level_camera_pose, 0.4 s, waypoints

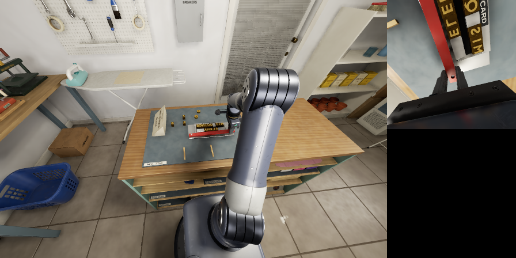R 227 601 520, 10 100 1, -7 0 100, 22. Base. Head -6 49. Camera 655, 0 75 66, 100 0 0
R557650380510600501493500600022 B500500500 E500500

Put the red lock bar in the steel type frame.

R557651382509600501491500600009
